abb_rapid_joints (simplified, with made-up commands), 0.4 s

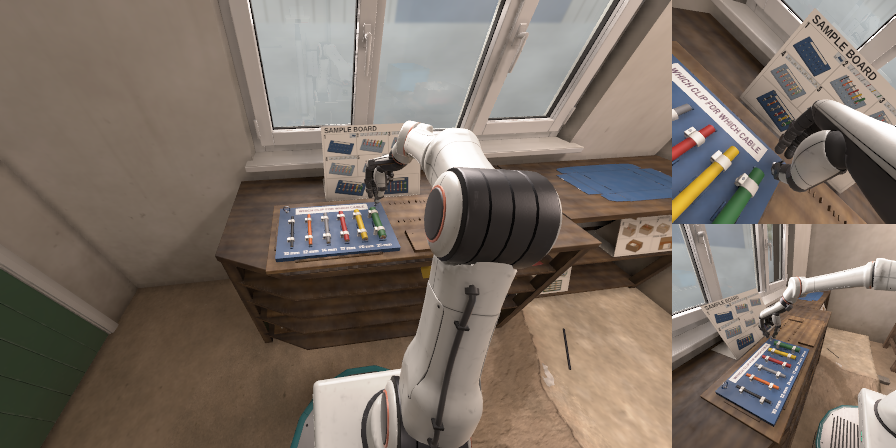R joints 14 15 91 9 49 -51, 705 -86 87, -1 -1 -100, 98 20 -1, 17, tips 20 47 177, 30 84 178, 6 87 177, -14 57 94, -30 56 85. Torso joints 284. Base. Head -7 42. Camera 25 146 578, 74 -9 -67, -12 -99 0
MoveAbsJ [14.1,15.3,90.7,9.0,49.4,-51.1], v10, fine, tool0;
g_MoveTo 17.0;
Set_thumb [20.3,47.0,176.5];
Set_index [29.9,84.0,178.0];
Set_middle [6.0,86.5,177.5];
Set_ring [-13.8,56.8,94.1];
Set_little [-30.3,55.5,84.7];
Set_torso [284.2];
Set_base [0.0,0.0,0.0];
Set_head [-7.0,42.0];

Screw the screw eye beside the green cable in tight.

MoveAbsJ [18.4,22.1,81.5,15.9,68.3,-86.2], v100, fine, tool0;
g_MoveTo 16.5;
Set_thumb [20.5,46.9,176.5];
Set_index [30.4,84.6,177.9];
Set_middle [6.0,86.4,177.5];
Set_ring [-13.9,56.9,94.1];
Set_little [-29.5,55.5,84.3];
Set_base [-0.1,0.0,0.0];
Set_head [-7.0,41.9];
